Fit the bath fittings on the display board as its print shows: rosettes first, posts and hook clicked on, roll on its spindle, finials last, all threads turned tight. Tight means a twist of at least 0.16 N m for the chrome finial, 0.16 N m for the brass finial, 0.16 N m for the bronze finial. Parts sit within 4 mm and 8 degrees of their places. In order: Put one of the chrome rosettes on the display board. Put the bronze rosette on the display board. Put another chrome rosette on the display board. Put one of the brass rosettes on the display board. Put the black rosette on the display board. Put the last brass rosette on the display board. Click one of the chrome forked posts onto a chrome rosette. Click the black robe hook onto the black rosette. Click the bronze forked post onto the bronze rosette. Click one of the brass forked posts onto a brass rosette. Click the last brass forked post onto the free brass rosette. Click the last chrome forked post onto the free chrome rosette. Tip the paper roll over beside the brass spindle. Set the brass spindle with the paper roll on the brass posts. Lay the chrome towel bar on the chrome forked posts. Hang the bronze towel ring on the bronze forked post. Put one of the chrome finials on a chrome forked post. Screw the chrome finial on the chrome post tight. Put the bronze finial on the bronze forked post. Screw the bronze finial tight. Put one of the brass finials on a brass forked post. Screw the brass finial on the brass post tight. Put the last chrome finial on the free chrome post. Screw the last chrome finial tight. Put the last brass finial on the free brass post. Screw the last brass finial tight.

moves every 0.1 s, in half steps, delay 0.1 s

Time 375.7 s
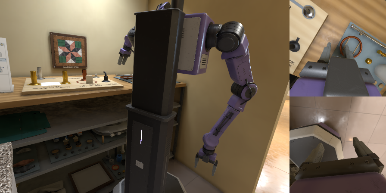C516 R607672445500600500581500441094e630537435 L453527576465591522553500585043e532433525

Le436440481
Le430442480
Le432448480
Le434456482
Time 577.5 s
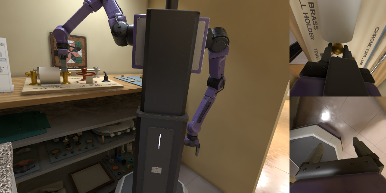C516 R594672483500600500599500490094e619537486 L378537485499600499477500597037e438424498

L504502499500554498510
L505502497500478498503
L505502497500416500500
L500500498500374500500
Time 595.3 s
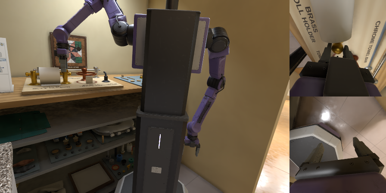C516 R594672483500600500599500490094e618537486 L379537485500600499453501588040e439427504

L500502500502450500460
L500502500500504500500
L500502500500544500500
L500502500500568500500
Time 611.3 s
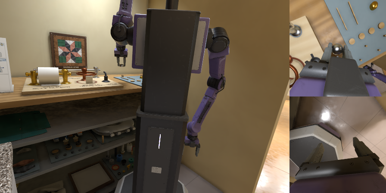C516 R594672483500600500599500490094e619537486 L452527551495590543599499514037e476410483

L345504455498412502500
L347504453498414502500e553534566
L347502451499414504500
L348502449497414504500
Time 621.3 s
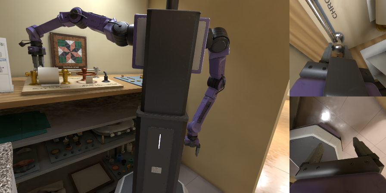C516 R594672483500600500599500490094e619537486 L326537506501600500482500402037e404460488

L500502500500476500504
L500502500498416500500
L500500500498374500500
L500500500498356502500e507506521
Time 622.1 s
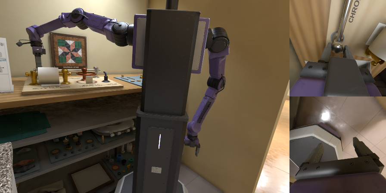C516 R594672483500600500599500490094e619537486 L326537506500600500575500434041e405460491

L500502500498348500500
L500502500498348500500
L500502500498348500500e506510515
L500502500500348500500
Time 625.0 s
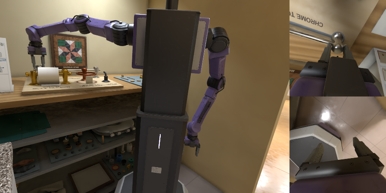C516 R594672483500600500599500490094e619537486 L325537506501600500427500432041e407466498

L500502500500546500500
L500502500500590500500
L500502500500626500500
L500502500502644500500e502496500
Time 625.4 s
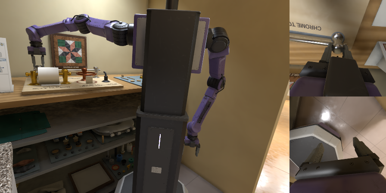C516 R594672483500600500599500490094e619537486 L325537506501600499411500455037e407466498

L502502500502650500500
L502502500502652500500
L502502500500652498500
L502502500500652498500
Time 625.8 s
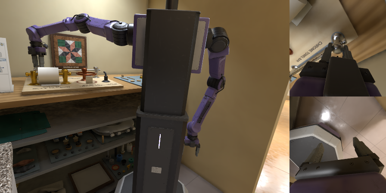C516 R594672483500600500599500490094e619537486 L325537506500600499406500533037e407465498

L502502500500652498500
L502502500502650498500e499496494
L502502500500652498500
L502502500500652498500
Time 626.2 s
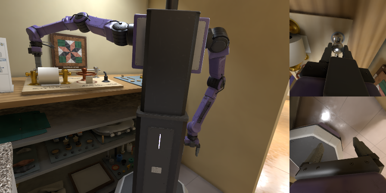C516 R594672483500600500599500490094e619537486 L325537506500600499461501592037e407464497

L502502500500652498500
L502502500500652498500
L502502498500652498500
L502502498500652498500e499494494
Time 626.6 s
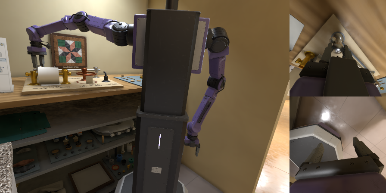C516 R594672483500600500599500490094e619537486 L325537506500600499542501591037e406463495

L502502498500650498500
L502500498500650498500
L502500498500652498500
L502500498500652498500
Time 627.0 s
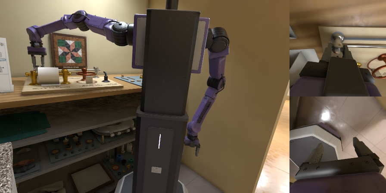C516 R594672483500600500599500490094e619537486 L325537506500600499595501531037e406462494

L502500498501652496500e496498487
L502500498501652496500
L502500498501652496500
L502500498500652498500
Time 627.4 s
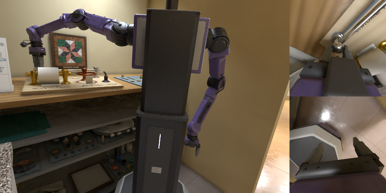C516 R594672483500600500599500490094e619537486 L325537506500600500582500442037e405461492

L500500498500652498500
L500500498500652498500
L500500498500652498500e497500490
L500500500500644500500
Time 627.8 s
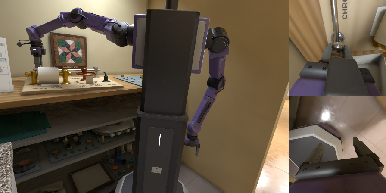C516 R594672483500600500599500490094e619537486 L326537506501600500512499401037e404460489

L500500500500604500500
L500500500500560500500
hold
hold
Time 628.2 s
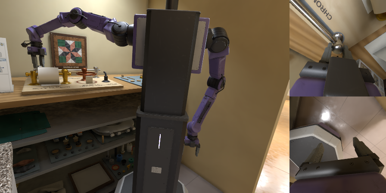C516 R594672483500600500599500490094e619537486 L326537506501600499468499405037e404460489

hold
hold
hold
L502500500500492500510
L502500500500454500503
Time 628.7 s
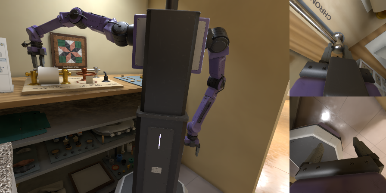C516 R594672483500600500599500490094e619537486 L326537506501600499467499406038e404460489

L502502498500410500500
L502502498500374500500
L500502498500356502500
L500502500498350502500
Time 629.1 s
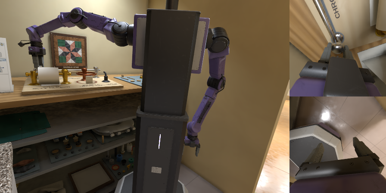C516 R594672483500600500599500490094e619537486 L326537506501600500513500401040e404460490

L500502500498348502500
L500502500498348500500
L500502500500350500500
L500502500500350500500e504510517
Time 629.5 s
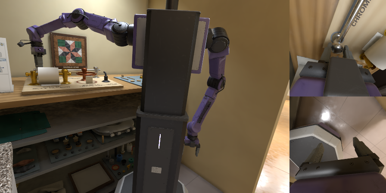C516 R594672483500600500599500490094e619537486 L326537506500600499587499451040e405461492

L500502500500350500500
L500500500498348500500
L500502500498348500500
L502502500498348500500
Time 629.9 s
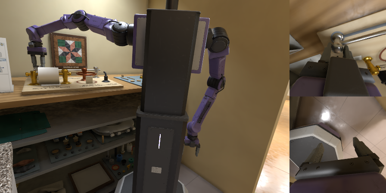C516 R594672483500600500599500490094e619537486 L326537506501600499595500531040e406462494

L502502498500348502500
L500502500500348502500
L500500500500348502500
L500500500500350500500e503510510
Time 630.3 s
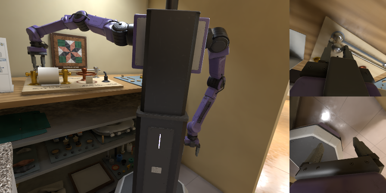C516 R594672483500600500599500490094e619537486 L326537506500600500550500586040e406462495

L500502500498350500500
L500502500498350500500
L500502500498348500500
L500502498500348500500
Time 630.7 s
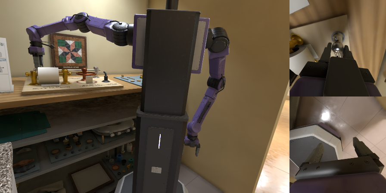C516 R594672483500600500599500490094e619537486 L326537506501600499471501596040e407464497

L500502498500348502500
L500502500500348502500
L500502500498348502500e504506511
L500502500500348500500
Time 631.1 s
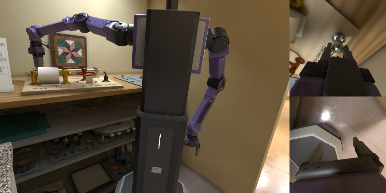C516 R594672483500600500599500490094e619537486 L326537506501600499406501533040e407464497

L500502500500350500500
L500502500500350500500
L500502500498356500500
L500502500498394500500
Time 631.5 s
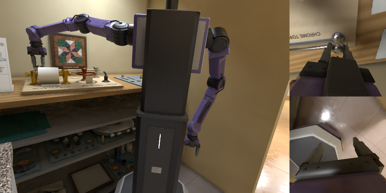C516 R594672483500600500599500490094e618537486 L326537506501600500411501454040e407465498

L502502500498446500460
L500502500500522500500e503502505
L502502500502584500500
L502502500502626500500
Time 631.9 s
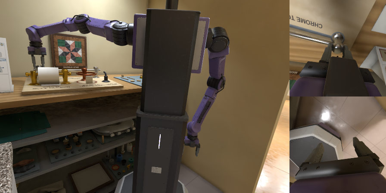C516 R594672483500600500599500490094e618537486 L326537506501600499415500447037e407466498

L502502500502644500500
L502502500500650500500
L502502500500652498500e503498496
L502502500502652498500
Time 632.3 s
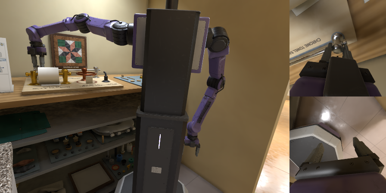C516 R594672483500600500599500490094e618537486 L325537506500600499401500513037e407465498

L502500500502652498500
L504500501502652498500
L504500501500652498500
L504500501500654498500e499496496
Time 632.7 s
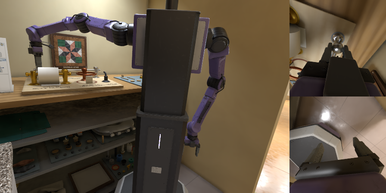C516 R594672483500600500599500490094e619537486 L325537506500600499442501581037e407464497

L504500501500654498500
L504500501500654498500
L504500499500652498500
L504500499500652498500
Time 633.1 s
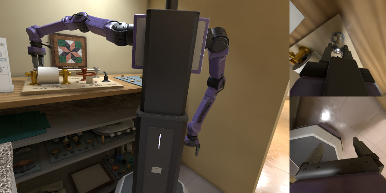C516 R594672483500600500599500490094e619537486 L325537506500600499521501598037e407463496

L504500499500652498500
L504500499500654498500e495494491
L504500499500654498500
L504500499500652498500
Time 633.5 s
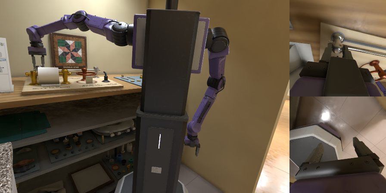C516 R594672483500600500599500490094e619537486 L325537506500600499586501550037e406462495

L504500499500652498500
L504500499501652496500e496498489
L502500498501652496500
L502500498501652496500
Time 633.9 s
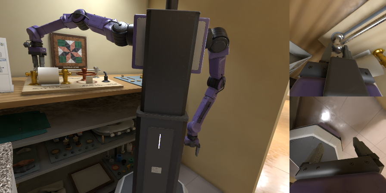C516 R594672483500600500599500490094e619537486 L325537506500600499595500470037e406461493

L502500498500652498500
L502500498500652498500
L502500498500652498500
L502500498500652498500
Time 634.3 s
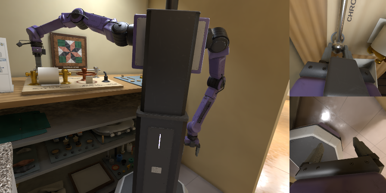C516 R594672483500600500599500490094e619537486 L326537506500600500542500409037e405460491

L502500498500644500500e497494492
L500500498500606500500
hold
L502498500500524500500
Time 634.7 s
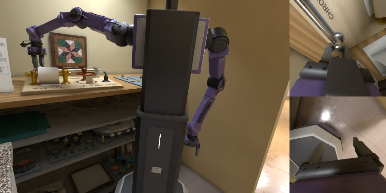C516 R594672483500600500599500490094e619537486 L326537506501600499469500405037e404460489

hold
hold
hold
L502498500500456500510
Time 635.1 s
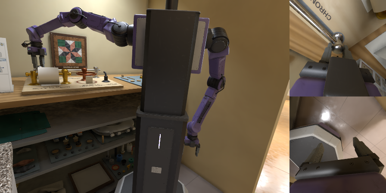C516 R594672483500600500599500490094e619537486 L326537506501600499467500406037e404459489

L502498500500410500503
L500500498500372500500
L500502498498358500500
L498504500498354500500
